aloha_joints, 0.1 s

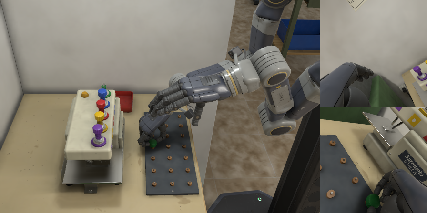R joints 28 7 -48 82 7 -49 -2, 480 -74 783, 0 0 -100, 93 37 0, 13, tips 17 26 107, 17 65 108, 6 43 74, -10 40 66, -21 39 60. L joints -55 29 60 136 -9 -84 -22, 467 191 1138, 47 0 -88, -88 -1 -47, 96, tips 15 12 123, 21 -106 124, 4 -106 125, -13 -107 122, -28 -104 102. Torso joints 667. Base. Camera 610 819 1661, -13 -78 -62, -99 14 4
[-0.966, 0.499, 1.047, 2.372, -0.162, -1.472, -0.382, 1.00, 0.015, 0.012, 0.123, 0.021, -0.106, 0.124, 0.004, -0.106, 0.125, -0.013, -0.107, 0.122, -0.028, -0.104, 0.102, 0.484, 0.131, -0.844, 1.425, 0.119, -0.863, -0.032, 0.14, 0.017, 0.026, 0.107, 0.017, 0.065, 0.108, 0.006, 0.043, 0.074, -0.010, 0.040, 0.066, -0.021, 0.039, 0.060, 0.667, 0.000, 0.000, 0.000]

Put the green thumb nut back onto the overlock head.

[-0.966, 0.499, 1.048, 2.372, -0.162, -1.473, -0.382, 1.00, 0.015, 0.012, 0.123, 0.021, -0.106, 0.124, 0.004, -0.106, 0.125, -0.013, -0.107, 0.122, -0.028, -0.104, 0.102, 0.484, 0.130, -0.844, 1.425, 0.119, -0.863, -0.033, 0.00, 0.018, 0.031, 0.105, 0.018, 0.060, 0.106, 0.006, 0.043, 0.071, -0.010, 0.040, 0.063, -0.021, 0.039, 0.058, 0.667, 0.000, 0.000, 0.000]
